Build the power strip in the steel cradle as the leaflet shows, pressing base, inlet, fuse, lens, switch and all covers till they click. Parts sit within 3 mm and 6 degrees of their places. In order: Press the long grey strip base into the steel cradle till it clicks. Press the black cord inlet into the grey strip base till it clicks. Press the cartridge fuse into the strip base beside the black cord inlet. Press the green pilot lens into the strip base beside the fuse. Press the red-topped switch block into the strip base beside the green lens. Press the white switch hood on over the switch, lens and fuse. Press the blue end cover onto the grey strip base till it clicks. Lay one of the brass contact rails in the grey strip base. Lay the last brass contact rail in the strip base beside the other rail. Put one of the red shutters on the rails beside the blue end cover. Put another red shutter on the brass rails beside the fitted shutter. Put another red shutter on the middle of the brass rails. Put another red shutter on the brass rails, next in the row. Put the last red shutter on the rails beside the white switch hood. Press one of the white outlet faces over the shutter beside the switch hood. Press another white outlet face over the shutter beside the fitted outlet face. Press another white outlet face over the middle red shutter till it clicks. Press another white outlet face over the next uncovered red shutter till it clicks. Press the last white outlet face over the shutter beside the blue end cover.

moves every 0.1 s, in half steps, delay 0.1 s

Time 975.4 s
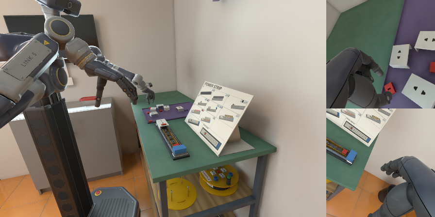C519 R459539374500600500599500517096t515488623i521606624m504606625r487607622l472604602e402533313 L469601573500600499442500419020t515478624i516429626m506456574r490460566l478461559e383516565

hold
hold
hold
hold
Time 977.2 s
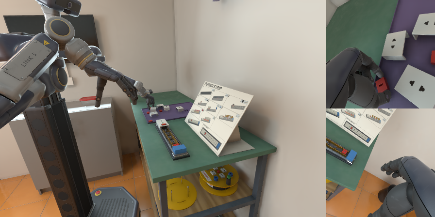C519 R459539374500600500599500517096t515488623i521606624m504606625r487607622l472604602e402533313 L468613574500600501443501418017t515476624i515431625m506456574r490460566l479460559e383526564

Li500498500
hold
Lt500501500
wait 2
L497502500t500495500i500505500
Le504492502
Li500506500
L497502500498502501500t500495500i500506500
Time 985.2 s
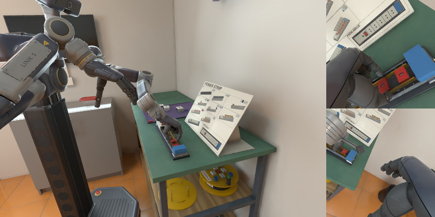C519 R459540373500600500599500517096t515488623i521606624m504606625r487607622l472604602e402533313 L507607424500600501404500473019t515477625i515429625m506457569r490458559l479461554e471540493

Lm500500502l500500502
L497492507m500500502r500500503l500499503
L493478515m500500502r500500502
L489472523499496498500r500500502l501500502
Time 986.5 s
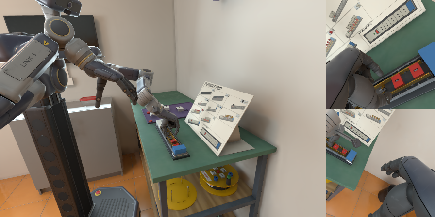C519 R459540373500600500599500517096t515488623i521606624m504606625r487607622l472604602e402533313 L505601430501600501404501471020t515478625i515428626m507457574r490459566l479461559e471538499

Lt540476493i501465496m498489532r499500517l500501506
Lt550455477i505446485m496446551r496473548l496493530
Lt537441462i509446476m498402529r493421546l487458544
Lt503439455i509465478m500403495r493402515l479424523
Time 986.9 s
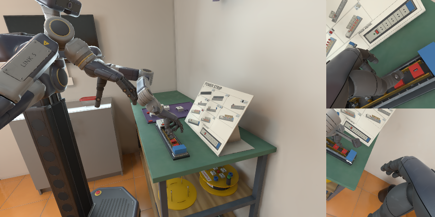C519 R459540373500600500599500517096t515488623i521606624m504606625r487607622l472604602e402533313 L505601430501600501404501471031t569437605i520376613m503406627r487433616l475453591e471538499

Lt486458468i507483486r496424484l485426496
Lt488482487i503495496m501488492r500476488l495466490
Lt496499501i498506507m500507505r500496497l500491493
Lt498515510i492537525m499547520r501520511l500505503
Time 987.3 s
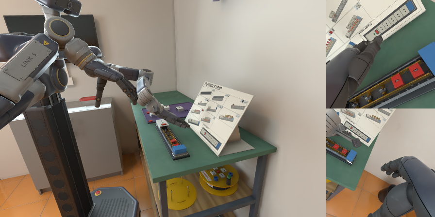C519 R459540373500600500599500517096t515488623i521606624m504606625r487607622l472604602e402533313 L505601430501600501404501471027t559397574i526359600m504352607r483363605l459385593e471538499

Lt490528513i491569527m500588500r504569509l506535511
Lt478540508i495575516m502589468r507592476l515570494
Lt469542496i499556501m503556453r506571451l516568467
Lt476530493i500528496r504529454l506539460
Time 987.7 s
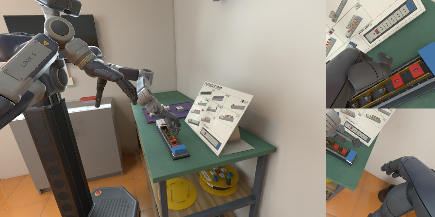C519 R459540373500600500599500517096t515488623i521606624m504606625r487607622l472604602e402533313 L505601430501600501404501471000t537436586i517440627m505453589r489456589l472452588e471538499

Li500512497r501504479l504510475
Lt495507499i500504499m500501494r500500493l504500493
L496496505t498503499i500503499l501500495
L485478528499496498500i500499500l501499496
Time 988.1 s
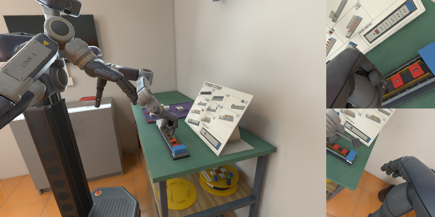C519 R459540373500600500599500517096t515488623i521606624m504606625r487607622l472604602e402533313 L505601430501600501404501471000t523453581i517451625m506456576r490460567l477462563e471538499

L475458555499492498500t498502499i500501500
L464462580500488497500i500501500e490486566
L454476597500486497500e482490574
L451488604502484499500e473498583
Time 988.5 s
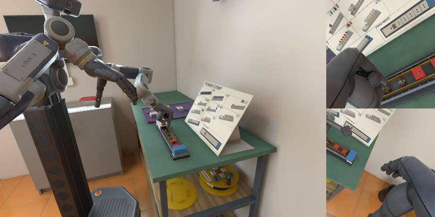C519 R459540373500600500599500517096t515488623i521606624m504606625r487607622l472604602e402533313 L498594446503600501407503463000t521456580i517452625m506457575r490460566l477461560e469535513

L451494604502484499500e466500580
L451498604502484499500e459502583
L451500604503484498500e453500582
L449504605503484498500e446494580
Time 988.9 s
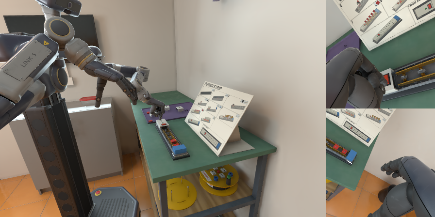C519 R459540373500600500599500517096t515488623i521606624m504606625r487607622l472604602e402533313 L488593468504600502412505452000t521456580i517452625m506457575r490460566l477461560e460535532

L451506604502484499500e439488580
L451508604502484499500e429486580
L451512601503484498500e425484573
L455516591502486496500e424482562
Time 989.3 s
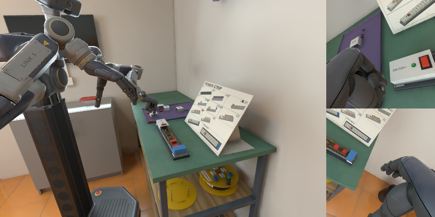C519 R459539374500600500599500517096t515488623i521606624m504606625r487607622l472604602e402533313 L479595488505600504418507443000t521456580i517452625m506457575r490460566l477461560e449533545

L462524578502488499500e432484549
L473530556502492499500e450494530
L483532534502494499500e472502515
L492522516
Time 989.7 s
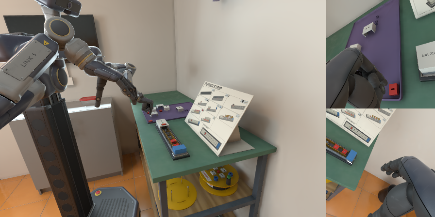C519 R459539374500600500599500517096t515488623i521606624m504606625r487607622l472604602e402533313 L471602504507600505423509437000t521456580i517452625m506457575r490460566l477461560e433530557

hold
hold
hold
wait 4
L500514503
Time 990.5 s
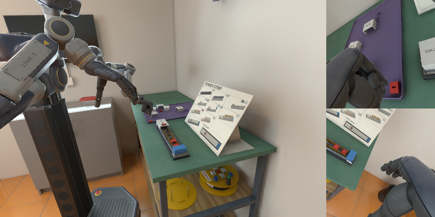C519 R459539374500600500599500517096t515488623i521606624m504606625r487607622l472604602e402533313 L471603504507600506423509436000t521456580i517452625m506457575r490460566l477461560e433531557

L501528504500498500500
L501532504
L498526501
L497520500
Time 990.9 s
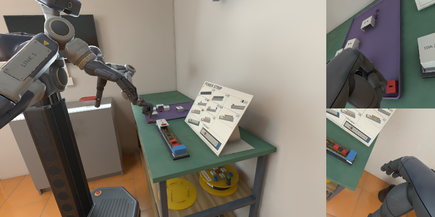C519 R459539374500600500599500517096t515488623i521606624m504606625r487607622l472604602e402533313 L472607505507600506424509436000t521456580i517452625m506457575r490460566l477461560e433533557

L500514500
L498510501
L497506500
L497504500
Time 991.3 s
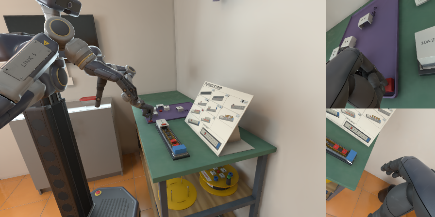C519 R459539374500600500599500517096t515488623i521606624m504606625r487607622l472604602e402533313 L472611505507600506424509436000t521456580i517452624m506457575r490460566l477461560e433536556

hold
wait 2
L497502502i500499500
L498502511e498488504
L496502522
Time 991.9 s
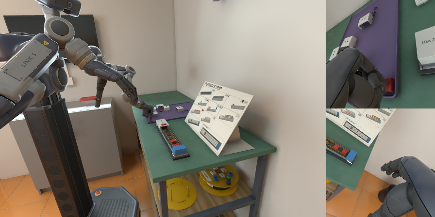C519 R459540374500600500599500517096t515488623i521606624m504606625r487607622l472604602e402533313 L472611505507600506424509436000t521456580i517454624m506457575r490460566l477461560e433536556

L495500528i500498501
L495498528
L497492520i499497501
L499482508i499496501
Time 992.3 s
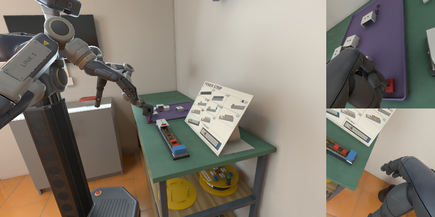C519 R459539374500600500599500517096t515488623i521606624m504606625r487607622l472604602e402533313 L471611511507600506424509436000t521456580i518453624m506457575r490460566l477461560e428531559

L500468500i499499500
L497462500e501472504
L497468500
L497480500i500498501
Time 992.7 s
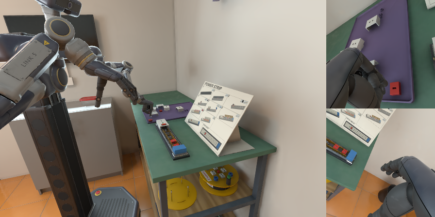C519 R459539374500600500599500517096t515488623i521606624m504606625r487607622l472604602e402533313 L471604511507600506424509436000t521456580i518454624m506457575r490460566l477461560e428527560

Li500498501
L498498501
L500498500
hold
hold
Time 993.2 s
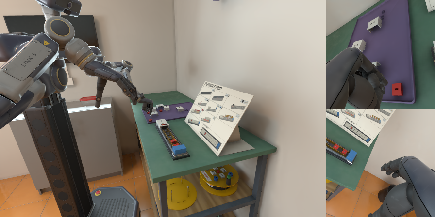C519 R459539374500600500599500517096t515488623i521606624m504606625r487607622l472604602e402533313 L471603511507600506424509436000t521456580i518452625m506457575r490460566l477461560e428525560

Lt500500508i499491502
Lt498508529i497473504
Lt495532542i497455502l501500500
Lt495551534i499453497
Lt496545515i500468495l501500500
